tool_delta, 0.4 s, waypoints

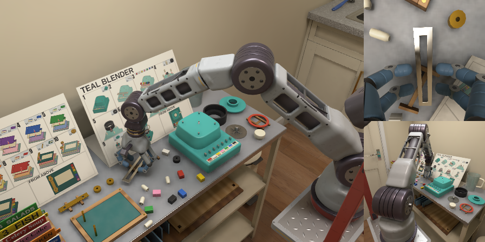R -139 906 854, -6 100 -6, -93 -3 36, 35, tips 18 -25 131, 18 25 130, -18 25 130, -18 -25 130. Base. Camera 924, 2 63 77, 100 -2 0

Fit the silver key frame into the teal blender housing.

R499500514499500500501t500501499i500500500m500500500r500500500 B500500500
